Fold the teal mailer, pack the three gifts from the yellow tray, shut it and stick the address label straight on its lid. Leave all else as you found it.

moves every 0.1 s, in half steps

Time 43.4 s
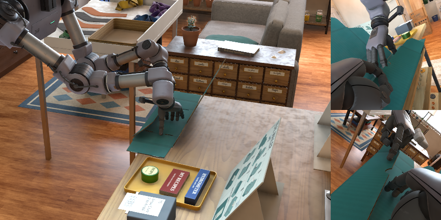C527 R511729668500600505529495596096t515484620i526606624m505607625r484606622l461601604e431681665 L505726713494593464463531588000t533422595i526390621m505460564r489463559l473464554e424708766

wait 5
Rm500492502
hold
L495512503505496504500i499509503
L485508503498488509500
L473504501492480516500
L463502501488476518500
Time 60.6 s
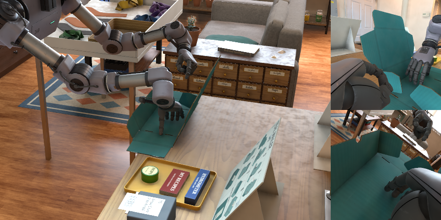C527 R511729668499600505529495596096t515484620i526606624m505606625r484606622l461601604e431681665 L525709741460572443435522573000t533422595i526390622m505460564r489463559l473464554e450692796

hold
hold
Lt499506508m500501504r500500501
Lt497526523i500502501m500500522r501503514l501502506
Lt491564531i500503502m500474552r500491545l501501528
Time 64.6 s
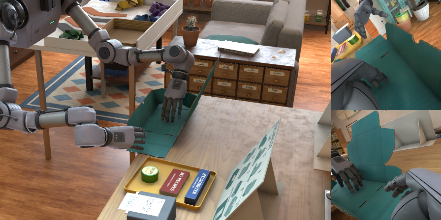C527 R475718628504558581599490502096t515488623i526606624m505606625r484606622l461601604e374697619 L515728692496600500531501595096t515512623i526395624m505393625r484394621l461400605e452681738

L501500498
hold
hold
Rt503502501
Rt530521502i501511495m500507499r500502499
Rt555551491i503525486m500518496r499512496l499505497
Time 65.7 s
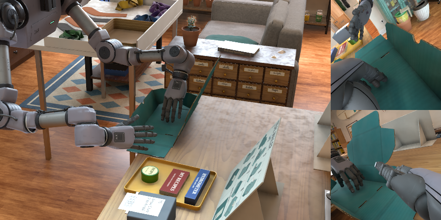C527 R475718628504558581599490502034t565598577i530642598m505651605r480641601l457618590e374697619 L515728692496600500531501595096t515512623i526395624m505393625r484394621l461400604e452681738

Rt493500504i499493508m500479514r501493507
Rt491491512i498485514m500423518r505451521l504482512
Rt484485516i497475519m500394481r508407500l513439512
Rt477483513i497477515m500415445r508406455l517418481
Rt481488508i498483510m500462443r504444438l512437457
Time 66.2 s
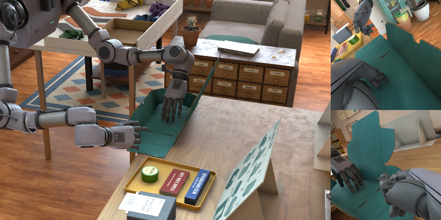C527 R475718628504558581599490502000t545587591i527619617m505545595r489551605l469562601e374697619 L515728692496600500531501595096t515512623i526395624m505393625r484394621l461400604e452681738

Rt488492502i499491504m500495470l505474455
Rt496495502m500500491
Rt498497502m500500497r500501496
R510500498499502502500t499498501l500500497
R543500491499504504500 L500502500
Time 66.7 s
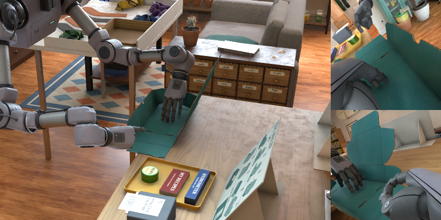C527 R476718628504558581600491502000t533578596i526610621m505540564r489538559l473536556e375697619 L515728692496600500531501595096t515512623i526395624m505393625r484394621l461399604e452681738

R577502485501506508500 L500504500
R594502484502506510500 L503506500
R594502484501506508500 L502508501
R590502488500508510500 L499510502
R586502496501512511500 L499512502
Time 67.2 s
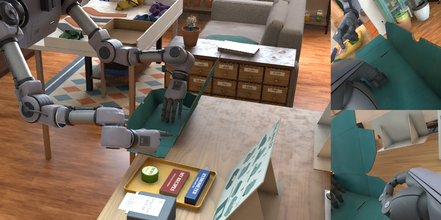C527 R500718624504557582600499496000t533578595i526610621m505540564r489538559l473536554e403691626 L515729692497600499531502595096t515512623i526395624m505393625r484394621l461399604e452681739

R577504517504516511500 L499514502m500502501
R560510534504514511500 L499516502502498501500
R529522544501496508500 L497518503t499500500
R496526546498482506500 L499520502
R464510538502492504500 Lt499500500
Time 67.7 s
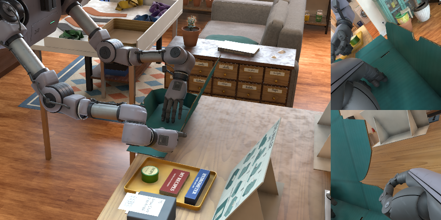C527 R511722633500555583600508495000t533578595i526610621m505540564r489538559l473536554e417685633 L516729692496600498531503595096t516513622i526395624m505393624r484394621l461399604e452681739

R442492533507506504500 Lm500503502
R439488540512512502500
R454490550510512498500 Lt497499500
R469496563500506490500i500498501 L496520505t497498500
R485500568490500484500i500497501 Lt497497500m500503502
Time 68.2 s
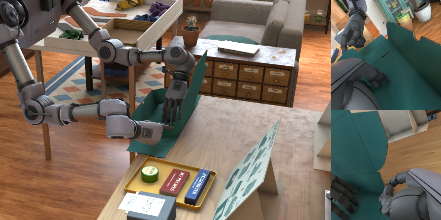C527 R499720645507551585599506488000t533578595i527611621m505540564r489538559l473536554e397701640 L516729692496600497531504595096t516513622i526395624m505393625r484394621l461399604e452681739

R506504565480496484500 Lt497496501
R524506559473496483500i500498501 Lt497495501m500504503
R539510550470500483500
R547518541468502482500 Lt497495501
R551526526471506482500 Lm500505502
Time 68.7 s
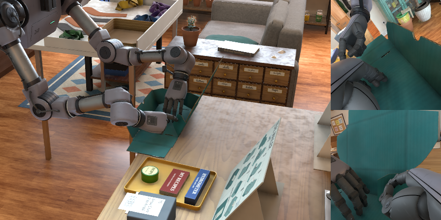C527 R507723659517569571599487489000t533578595i526609622m505540564r489538559l473536554e400705658 L516729692497600497531504595096t516511623i526395624m505391625r484394621l461399604e452681739

R549528517474508484500 L494522501m500506502
R528516507484504492500i500501500 Lt497495501
Lm500507502
Ri500502499 Lt497496501
hold
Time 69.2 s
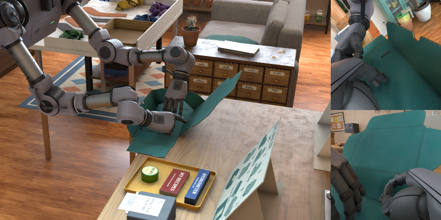C527 R514727661524575561597478488000t533578595i526609622m505540564r489538559l473536554e404704664 L516729692497600497531504595096t516512623i526395624m505392625r484394621l461399604e452681739

Ri500502499 Lm500508502
Lt496495501
hold
Lm500508501
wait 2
Lm500508502
R494498501502500501500
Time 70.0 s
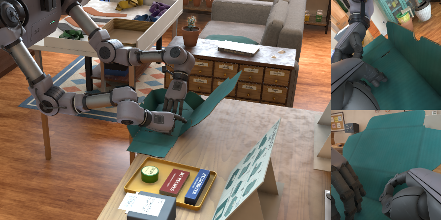C527 R514727661524575561597478488000t533578595i526610621m505540564r489538559l473536554e404704664 L516729692497600498530503595096t515512623i526395624m505393624r484394621l461399604e452681739

R477490497507498504500 Lm500509503
R461482491512496507500
R454482483514496509500i500500499
R455484476515498510500
R458490466515498510500i500499500 Lm500510502
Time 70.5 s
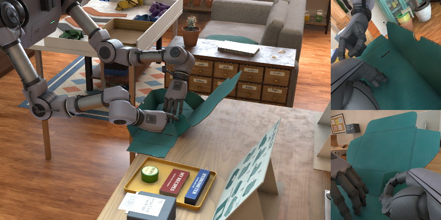C527 R504723658519570569598486488000t533578595i527611621m505540564r489538559l473536554e397706658 L516729692496600497530504595096t515512623i526395624m505393625r484394621l461399604e452681739

R465492458516498508500
R475496451515500510500
R479498447512498507500
R462500443507490495500
R439500439498480483500
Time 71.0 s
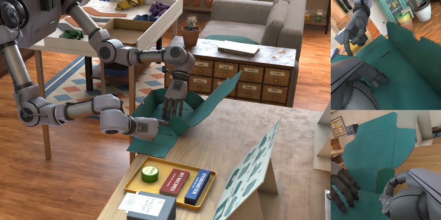C527 R496721645513562577599491491000t533578595i526610621m505540564r489538559l473536554e391704641 L516729692496600497531504595096t515512623i526395624m505393625r484394621l461399604e452681739

R429500439495476478500 Lt498495501m500510503
R426500445495478475500
R419506457493480474500
R414510476492484475500
R410514496492490475500
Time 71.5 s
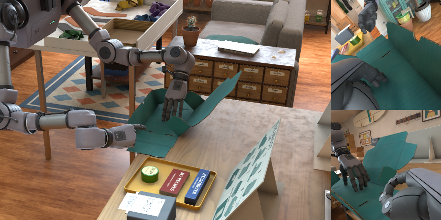C527 R475722632513565575594468511000t533578595i526610621m505540564r489538559l473536554e370699621 L516729692496600497531504595096t515512623i526395624m505393625r484394621l461399604e452681739

R410520515490492474500 Lm500511502
R425530534492494475500
R453538552494496479500
R488544565496498489500
R515542564498498496500 Lt499496500
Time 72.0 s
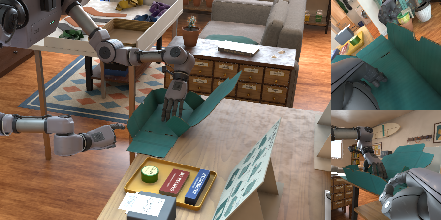C527 R460730642523567570586452518000t533578595i526610621m505540564r489538559l473536554e352699624 L516729692497600497531504595096t514512623i526395624m505394625r484394621l461399604e452681739

R517526540
R505508512
hold
Lt499496501
Lm500511502
